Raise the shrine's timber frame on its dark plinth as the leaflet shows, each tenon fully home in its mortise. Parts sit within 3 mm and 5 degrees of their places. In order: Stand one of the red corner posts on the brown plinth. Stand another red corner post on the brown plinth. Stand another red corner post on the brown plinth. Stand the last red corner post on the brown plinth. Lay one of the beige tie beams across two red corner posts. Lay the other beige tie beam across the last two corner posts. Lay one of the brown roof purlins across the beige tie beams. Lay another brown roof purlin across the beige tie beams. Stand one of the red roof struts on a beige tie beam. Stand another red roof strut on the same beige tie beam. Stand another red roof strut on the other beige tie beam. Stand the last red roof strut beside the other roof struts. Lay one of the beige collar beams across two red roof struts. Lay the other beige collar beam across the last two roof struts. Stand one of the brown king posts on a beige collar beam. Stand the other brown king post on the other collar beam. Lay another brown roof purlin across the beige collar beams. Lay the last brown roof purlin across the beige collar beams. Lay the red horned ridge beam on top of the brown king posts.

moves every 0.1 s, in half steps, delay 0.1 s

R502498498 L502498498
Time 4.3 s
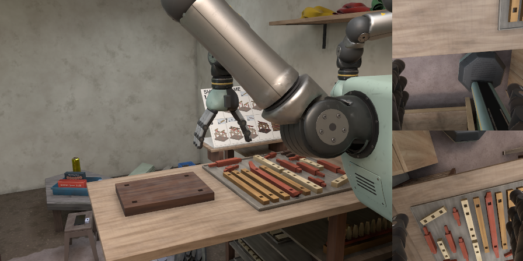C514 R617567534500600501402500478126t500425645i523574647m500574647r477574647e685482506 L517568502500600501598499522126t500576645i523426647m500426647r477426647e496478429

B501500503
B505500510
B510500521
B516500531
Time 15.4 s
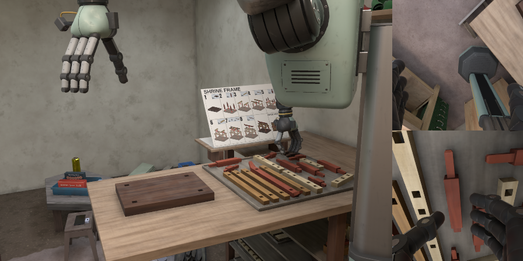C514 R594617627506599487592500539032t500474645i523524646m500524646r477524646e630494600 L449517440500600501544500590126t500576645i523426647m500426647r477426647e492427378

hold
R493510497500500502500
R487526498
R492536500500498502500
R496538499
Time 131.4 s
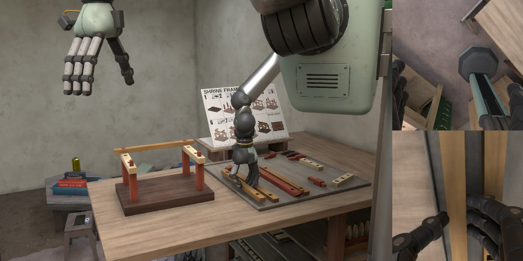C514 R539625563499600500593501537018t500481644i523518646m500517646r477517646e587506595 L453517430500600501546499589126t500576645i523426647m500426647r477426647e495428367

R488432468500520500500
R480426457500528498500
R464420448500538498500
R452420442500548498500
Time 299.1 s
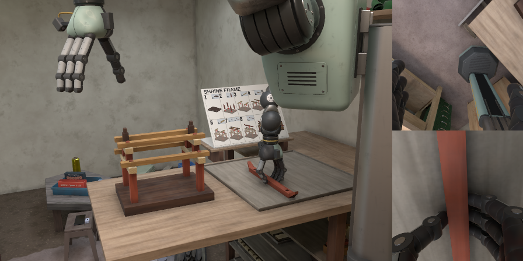C514 R566631582499600499594501534021t500481645i523520647m500519647r477519647e613503602 L446517441500600501548500588126t500576645i523426647m500426647r477426647e487427378

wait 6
R502484498
R499466494
R494450489500504500500
R490438481498510500500
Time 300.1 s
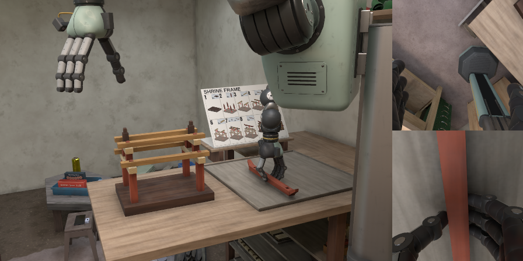C514 R565627582499600499594501534021t500481645i523519647m500519647r477519647e616501601 L446517441500600501548500588126t500576645i523426647m500426647r477426647e487427378

R483424475498516500500
R476416470500520498500
R465410464500526498500
R458412461500530498500
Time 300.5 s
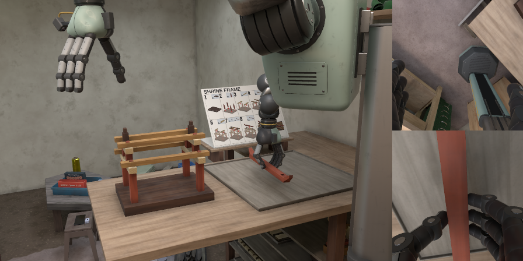C514 R561610576499600498598501521020t500481645i523519647m500519647r477519647e619497601 L447517441500600501548500588126t500576645i523426647m500426647r477426647e487427378

R450412461500534498500
R446418462500536498500
R440424463500536498500e426484520
R436430465500536498500e412476517
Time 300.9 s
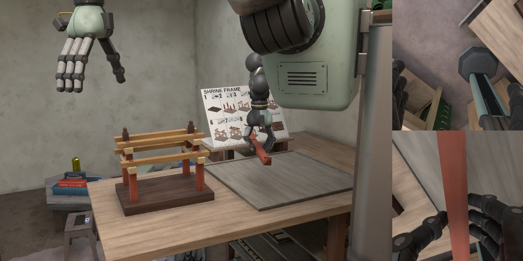C514 R550591568499600498600501495020t500481645i523519647m500519647r477519647e607495604 L446517441500600501548500588126t500576645i523426647m500426647r477426647e487427378

R433436468500538498500e407464514
R429442471500538500500e405448506 Le496500503
R428448475500538500500e406432498
R426450477500538498500e408428489
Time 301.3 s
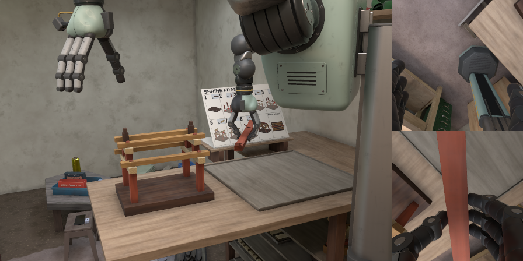C514 R535578562499600498595500468020t500481645i523519647m500519647r477519647e587484605 L446517441500600501548500588126t500576645i523426647m500426647r477426647e487427378

R424452478500538498500e413434484
R423456480500536500500e420442477
R419458483500536500500e424454474
R417462483498536500500e427456467
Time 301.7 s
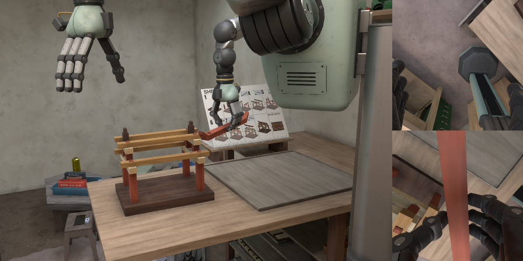C514 R518568557500600498582499442020t500481645i523519647m500519647r477519647e569471601 L446517441500600501548500588126t500576645i523426647m500426647r477426647e487428378

R414462486498536500500e430456465
R408464489500536500500e428470463
R405466492500536500500e427482461
R402468497500536500500t500514495
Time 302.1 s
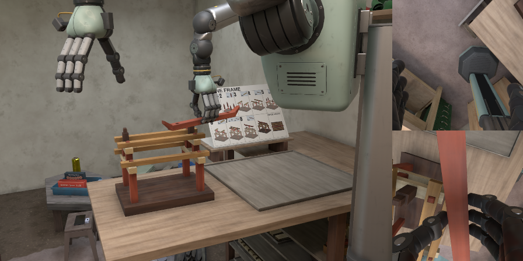C514 R498560555500600497563498422020t500481645i523519647m500519647r477519647e554464593 L446517441500600501548500588126t500576645i523426647m500426647r477426647e487428378

R399472505500532500500
R405480514500528500500e433482450
R413488523500524500500e442482450
R426496528500518502500e449500459
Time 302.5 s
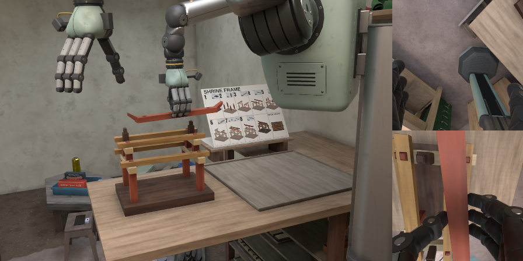C514 R476555557500600497542497409021t500481645i523519647m500519647r477519647e540461582 L446517441500600501548500588126t500576645i523426647m500426647r477426647e487427377

R446510529500512502500e460516473
R464518527500506502500e470518481
R481520520
R494518509
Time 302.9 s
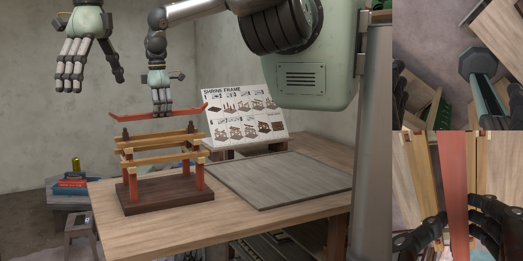C514 R465557562500600497535497406021t500481645i523519647m500519647r477519647e534463579 L446517441500600501548499588126t500576645i523426647m500426647r477426647e488427377

R501512504
hold
hold
hold
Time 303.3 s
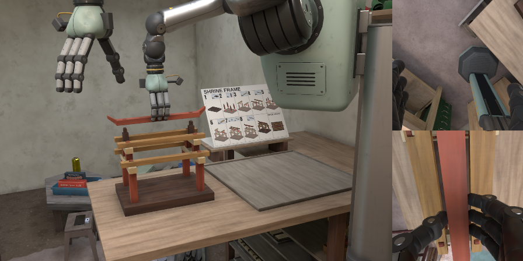C514 R463560563500600497535497407021t500481645i523519647m500519647r477519647e533465578 L446517441500600501548499588126t500576645i523426647m500426647r477426647e488428377

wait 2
R504498501
hold
R504496501
R504496501
hold
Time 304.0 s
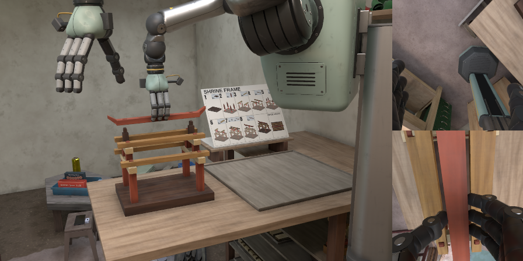C514 R463560564500600497535497407021t500481645i523519647m500519647r477519647e533465579 L446517441500600501548499588126t500576645i523426647m500426647r477426647e488428377

hold
R504500499
R502506502500502500500
R502508502
R502508502
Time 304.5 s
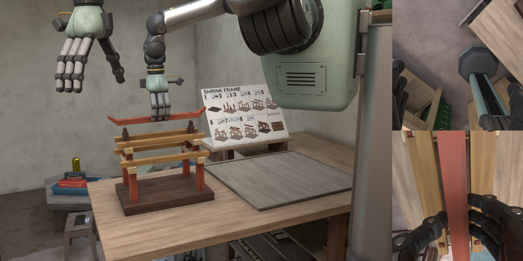C514 R463561564500600497535497406021t500481645i523519647m500519647r477519647e533465579 L446517441500600501548499588126t500576645i523426647m500426647r477426647e488428377

R502508502
R504508501
R504508501
R504508499
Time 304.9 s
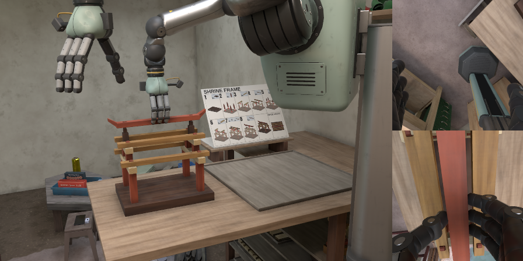C514 R463563564500600497535497406021t500481645i523519647m500519647r477519647e533467579 L446517441500600501548499588126t500576645i523426647m500426647r477426647e488428377

R504508499
R504508499
R502508500
R502508500
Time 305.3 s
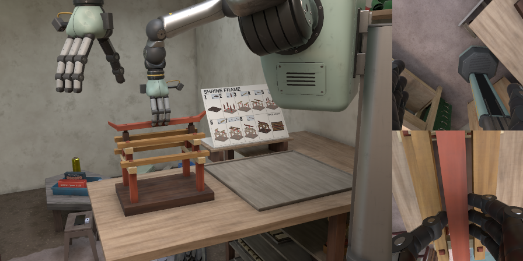C514 R463565564500600497535497406021t500481645i523519647m500519647r477519647e532468579 L446517441500600501548499588126t500576645i523426647m500426647r477426647e488428377

R504508499
R504508501
R504504501
hold
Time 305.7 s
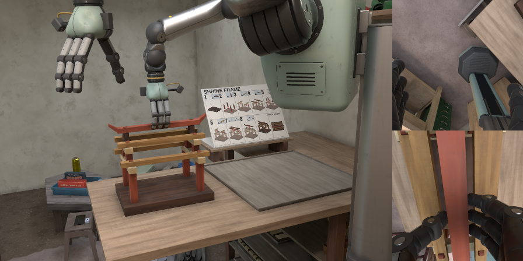C514 R463568564500600497535497406021t500481645i523519647m500519647r477519647e532469579 L446517441500600501548499588126t500576645i523426647m500426647r477426647e488428377

R504500499
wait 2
Rt500507498i500496499m500495498r500495498
Rt500501500i500499500m500499500r500499500
Rt500499500i500501500m500501500r500501500
Rm500501500r500501500
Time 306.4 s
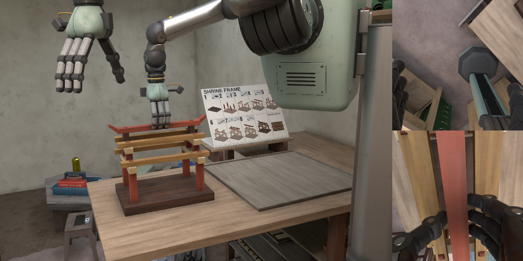C514 R463568564500600497535497406024t500479645i523521647m500520647r477520647e532469579 L446517441500600501548499588126t500576645i523426647m500426647r477426647e488428377

Rt500500499i500501500m500501500r500501500
Rt500499500i500502500m500501500r500502500
Rt500495500i500505500m500505500r500505500
Rt500493500i500505500m500506500r500505500
Rm500504500
Rt500497500
